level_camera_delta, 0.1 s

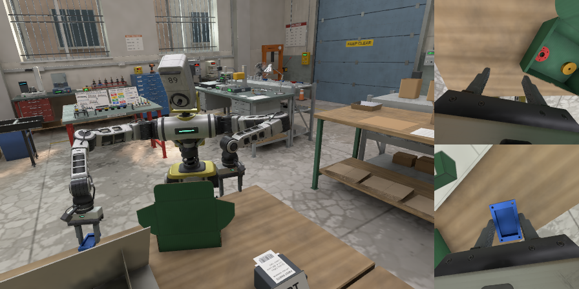R -510 635 775, 1 99 -16, -100 0 -5, 49. L 30 560 961, 0 100 0, -96 0 -26, 69. Base. Camera 1541, -2 34 94, 100 5 0

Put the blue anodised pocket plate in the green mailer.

R546492522500500500490 L542509480500496500500 B500500500
